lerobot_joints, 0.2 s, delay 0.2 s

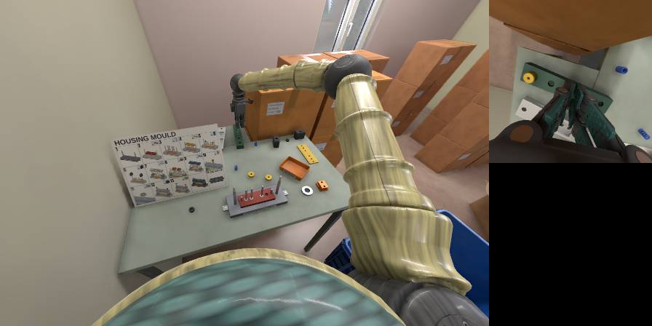R joints 109 24 53 68 119 72 -59, 940 -179 91, 0 0 -100, -100 -4 0, 6. Torso joints 574. Base. Head -13 46. Camera 129 -19 623, 68 -16 -72, -23 -97 0
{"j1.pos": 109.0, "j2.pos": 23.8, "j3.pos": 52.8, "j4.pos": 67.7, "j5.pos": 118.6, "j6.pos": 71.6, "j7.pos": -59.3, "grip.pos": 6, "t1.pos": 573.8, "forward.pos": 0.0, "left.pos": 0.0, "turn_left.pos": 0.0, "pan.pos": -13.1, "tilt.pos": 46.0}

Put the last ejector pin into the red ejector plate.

{"j1.pos": 113.7, "j2.pos": 27.2, "j3.pos": 51.4, "j4.pos": 77.1, "j5.pos": 118.0, "j6.pos": 70.2, "j7.pos": -52.7, "grip.pos": 0, "t1.pos": 573.9, "forward.pos": 0.0, "left.pos": 0.0, "turn_left.pos": 0.0, "pan.pos": -13.1, "tilt.pos": 46.0}
